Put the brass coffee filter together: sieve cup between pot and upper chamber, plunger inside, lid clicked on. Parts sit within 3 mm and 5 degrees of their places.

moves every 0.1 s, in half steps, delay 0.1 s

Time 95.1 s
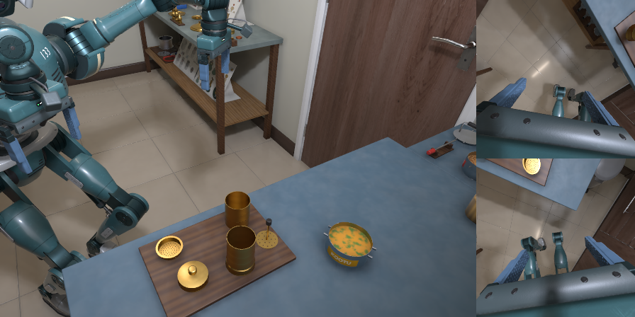C538 R412601377500600500458500409110e353558332 L488600464500600500459500409110e446558525

hold
B504501500
B514502500
B529504500
B542506500
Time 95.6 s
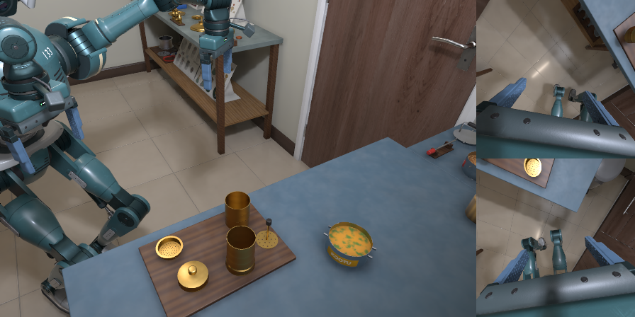C538 R417601376500600500458500409110e358558331 L493600463501600500459500409110e451558523

B553508500
B559509500
B561509500
B560509499
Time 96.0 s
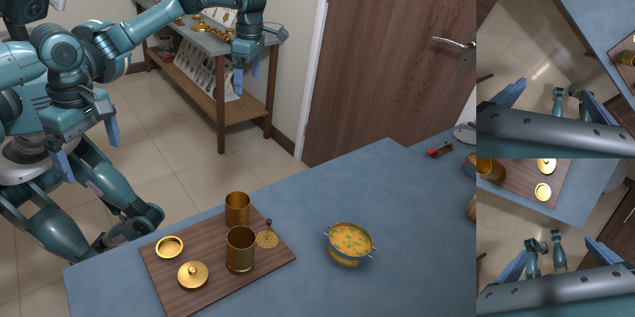C538 R441601369500600500458500409110e381558324 L517600456500600500459500409110e475558517

B554508499
B546506500
B534505500
B520503500
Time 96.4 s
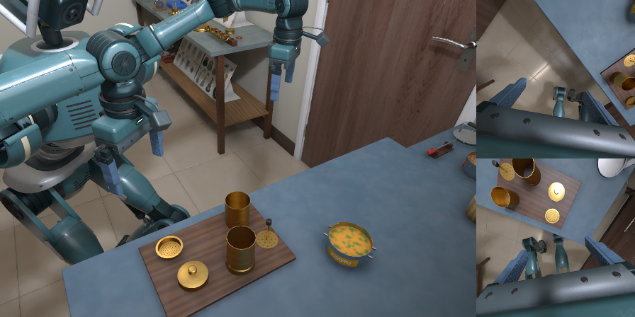C538 R461601363499600500458500409110e401558318 L536601450500600500459500409110e494558511

hold
hold
hold
hold
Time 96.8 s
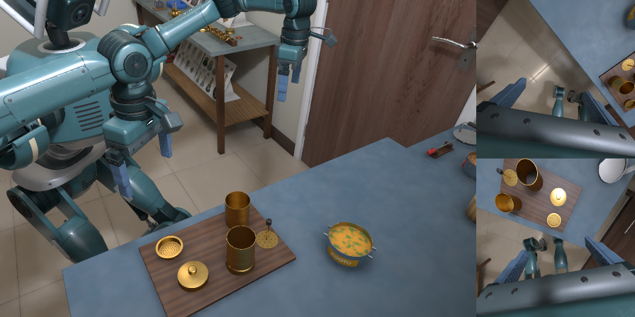C538 R462601363500600500458500409110e402558318 L537600450500600500459500409110e496558510

hold
hold
R502512500500500500468
R504528500
R506554498
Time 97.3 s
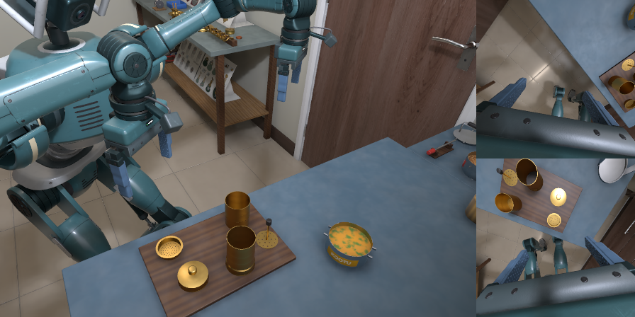C538 R462602363500600500458500409103e403559317 L537600450500600500459500409110e496558510

R508576496
R510596496e511534488
R512604497e512534491
R512608497e516538491
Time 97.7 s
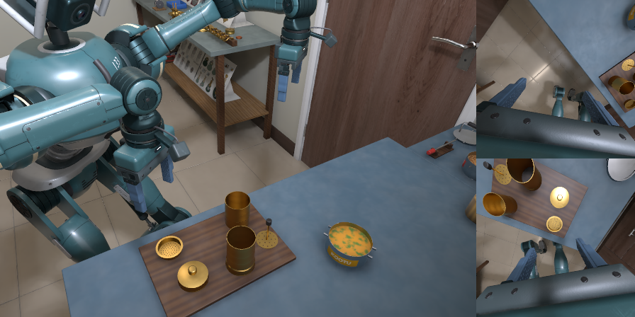C538 R464619362499600500458500409078e405566315 L538600449500600500459500409110e496558510

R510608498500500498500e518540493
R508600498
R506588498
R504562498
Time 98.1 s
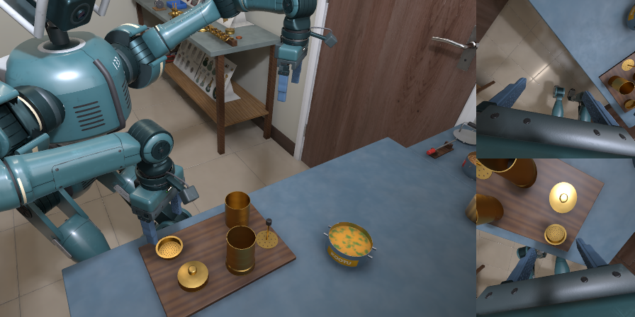C538 R466641362500600500458500409078e409574314 L538600449500600500459500409110e496558510

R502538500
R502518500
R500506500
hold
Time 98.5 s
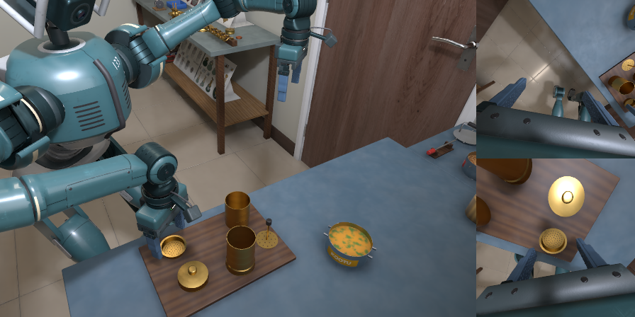C538 R466649361500600500458500409078e410577314 L538600449500600500459500409110e496558510

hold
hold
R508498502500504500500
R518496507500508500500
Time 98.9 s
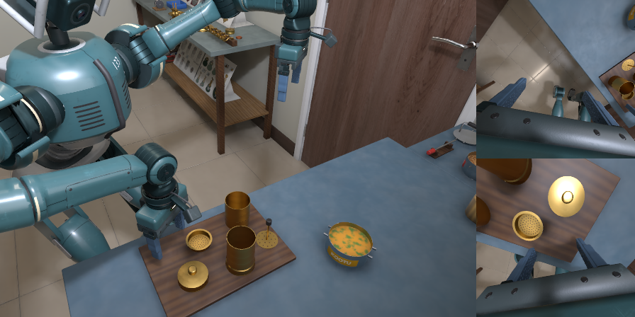C538 R466649361500600500458500409078e411577314 L538600449500600500459500409110e496558510

R535498514500512500500
R545504518500516500500
R539516516500516500500
R528528509500510500500
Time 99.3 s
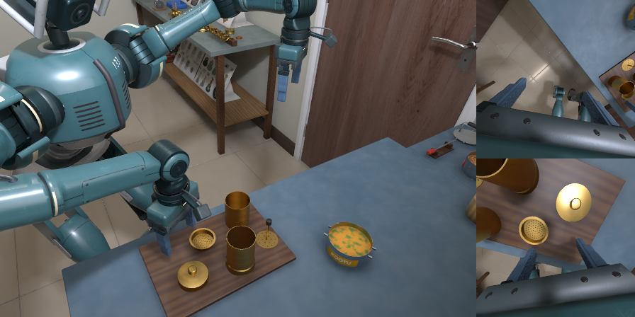C538 R474649364500600500450500414078e418577317 L538600450500600500459500409110e496558510

R514530503
R504524500
R500512500
hold
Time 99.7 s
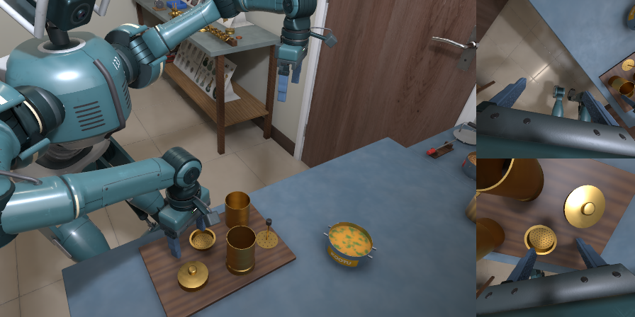C538 R476654365500600500447500415078e420579318 L537600450500600500459500409110e496558510

hold
hold
hold
R500498500e504492504
R500490500e502486504
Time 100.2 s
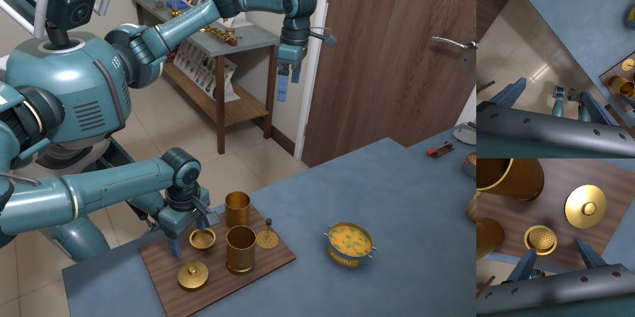C538 R476654365500600501447501415078e420579318 L538600449500600500459500409110e496558510

R500476500
R498466500
R500468500
R500478500
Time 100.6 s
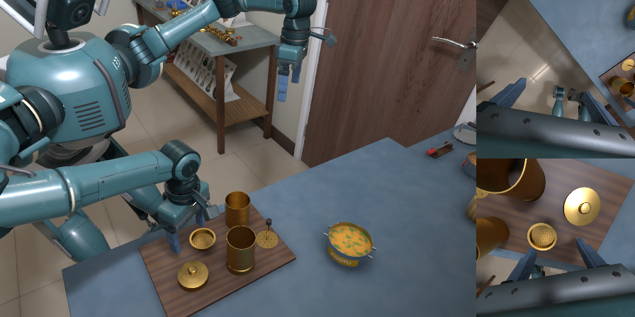C538 R476648365500600500447500415078e419576318 L538600450500600500459500409110e496558510

R500488500500502500500
hold
hold
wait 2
R512502503
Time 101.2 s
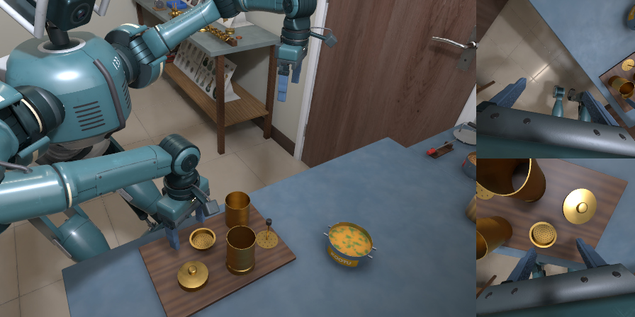C538 R476647365500600500446500416078e419575318 L538600449500600500459500409110e496558510

R526506507
R534520511
R534534511
R524538507
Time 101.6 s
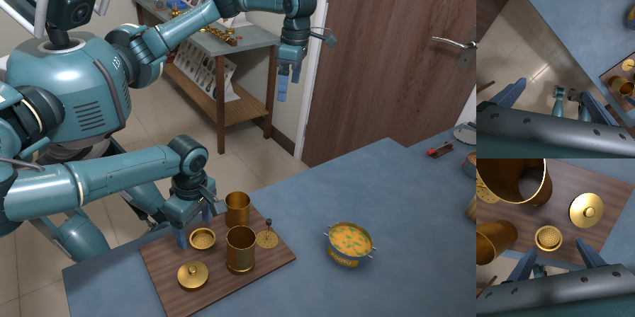C538 R482649367500600500447500415078e425577321 L538600450500600500459500409110e496558510

R510530504
R500518500
R500506500
hold
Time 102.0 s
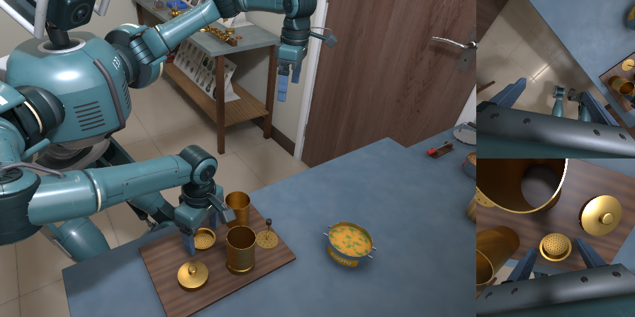C538 R484655367500600500447500415078e427579322 L538600449500600500459500409110e496558510

hold
hold
R500500500500500500476
hold
hold
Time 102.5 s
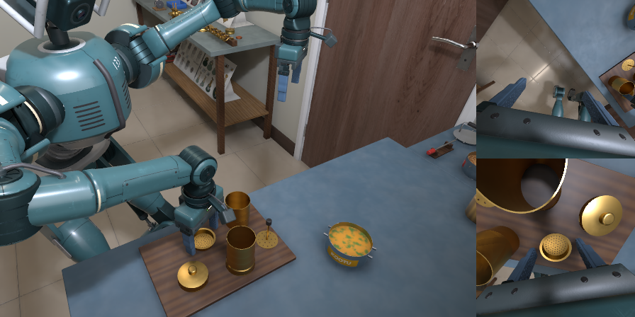C538 R484655368500600500447500415068e427579322 L538600449500600500459500409110e496558510

hold
hold
hold
R500494500
R500482500
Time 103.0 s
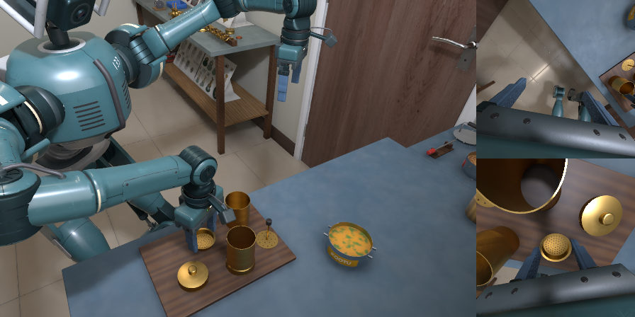C538 R484654368500600500447500415059e427579322 L538600449500600500459500409110e496558510

R502462502
R504438504498498500500
R514418511498496500500e503458514
R525408521500494502500e513454525
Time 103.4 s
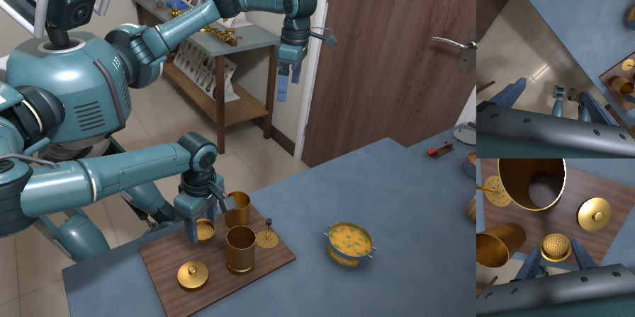C538 R485642369500600499448500415059e426574323 L538600449500600500459500409110e496558510

R539412532500492502500
R554426544500490500500
R564450551500488500500
R566478551500488500500
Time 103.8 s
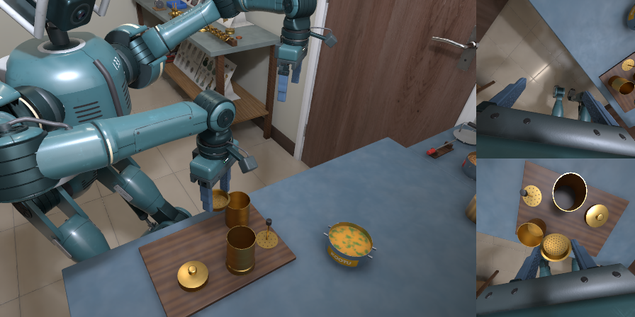C538 R496627377500600499454499411059e435567333 L538600449500600500459500409110e496558510

R552502540500490500500
R533516525
R516516511500498498500
hold
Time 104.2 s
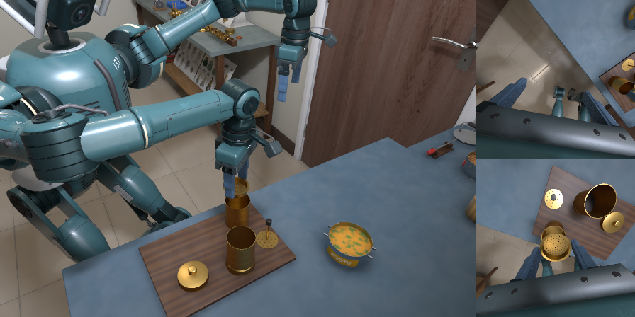C538 R503629383500600499458499409059e442569340 L538600449500600500459500409110e496558510

hold
hold
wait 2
R500508500
R500518500
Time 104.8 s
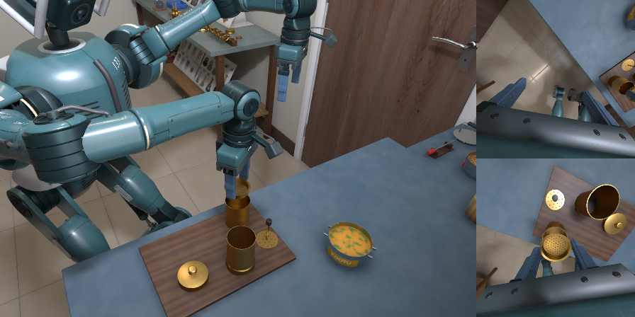C538 R504629383500600499458499409059e442570340 L538600449500600500459500409110e496558510

R502528500
R502532500
R502530500500500498500
R500524500
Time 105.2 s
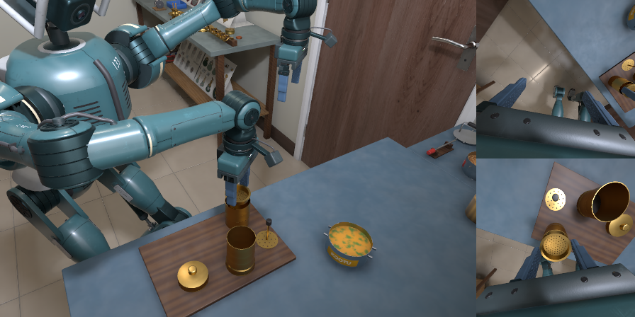C538 R504635383500600499458500409059e442573340 L538600449500600500459500409110e496558510

R500518500
R500516500
hold
hold
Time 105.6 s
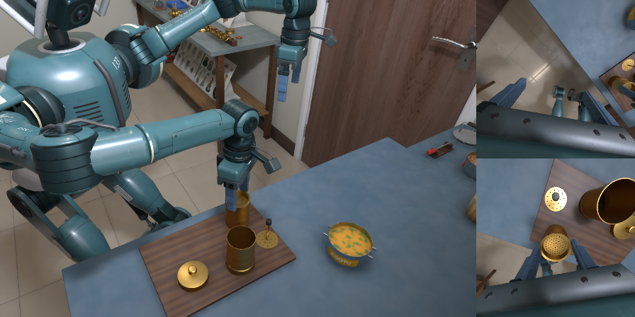C538 R504639383501600499458500409059e443574340 L538600449500600500459500409110e496558510

hold
R500500500500500500514
hold
hold
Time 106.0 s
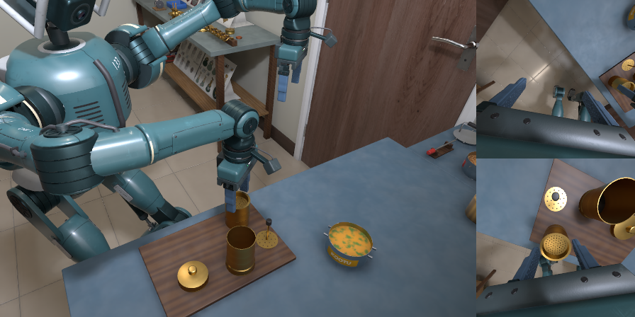C538 R504639383501600499458500409072e443574340 L538600449500600500459500409110e496558510

hold
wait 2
R500488500
R500476496e494484500
R501466474e486480491
